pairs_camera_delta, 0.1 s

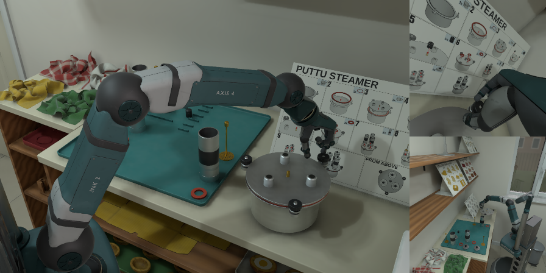R 280 38 1087, 2 83 56, 92 -24 32, 17, tips 17 25 124, 15 71 126, 6 43 74. Base. Camera 781, -2 -83 -56

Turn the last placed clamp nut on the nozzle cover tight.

position x=+11 y=+6 z=-8 rotation rx=-0.4 ry=+0.7 rz=+0.8 grip=+2 thumb thumb_x=-2 thumb_y=-2 thumb_z=+0 index index_x=+0 index_y=+0 index_z=-1 middle middle_x=+0 middle_y=+0 middle_z=+0 | base forward=+0 left=+0 turn_left=+0.0
